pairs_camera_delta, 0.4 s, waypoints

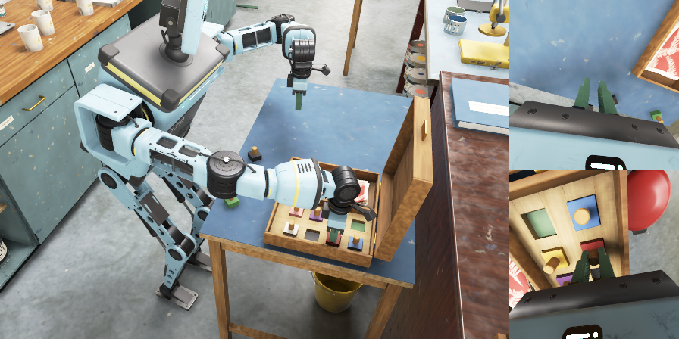R 232 191 1200, 0 74 67, -28 64 -71, 17. L 158 -233 1470, 0 74 67, -16 67 -73, 16. Base. Camera 996, 0 -74 -67

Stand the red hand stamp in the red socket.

R: position x=+0 y=+0 z=+0 grip=+17 | L: position x=+0 y=+0 z=+0
